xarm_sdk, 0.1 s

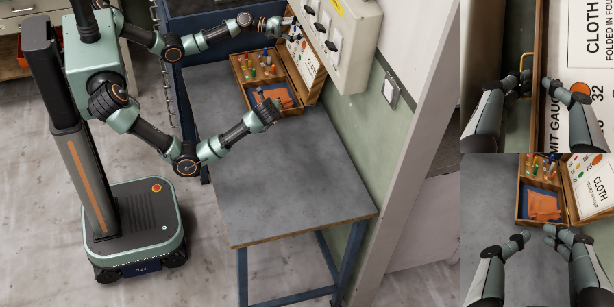R 610 -181 961, 24 71 -67, 94 0 34, 20, tips 0 -19 146, 12 18 146, -12 18 147. L 842 112 1044, 87 -49 -3, -3 0 -100, 15, tips 0 16 146, 12 -16 147, -12 -16 146. Base. Camera 192 -1444 2267, 14 63 -76, 97 -24 -3
right.set_servo_cartesian([609.9, -180.9, 960.7, 153.0, -41.6, 108.6])
right.set_gripper_position(133)
right.move_thumb(0.0, -19.0, 145.6)
right.move_index(11.5, 17.7, 146.4)
right.move_middle(-11.5, 17.9, 146.9)
left.set_servo_cartesian([842.4, 112.4, 1044.0, -91.7, -0.8, -119.6])
left.set_gripper_position(100)
left.move_thumb(0.0, 16.3, 145.5)
left.move_index(11.5, -15.6, 146.5)
left.move_middle(-11.5, -15.8, 146.4)
base.move(0.0, 0.0, 0.0)

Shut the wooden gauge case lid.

right.set_servo_cartesian([610.0, -180.9, 960.7, 152.8, -41.7, 108.7])
right.move_thumb(0.0, -19.3, 145.0)
right.move_index(11.5, 18.7, 146.5)
right.move_middle(-11.5, 17.8, 147.0)
left.set_servo_cartesian([843.0, 112.5, 1043.8, -91.7, -0.8, -119.6])
left.set_gripper_position(45)
left.move_thumb(0.0, 11.4, 145.5)
left.move_index(11.5, -10.7, 146.5)
left.move_middle(-11.5, -11.4, 146.4)
base.move(0.1, 0.0, 0.0)
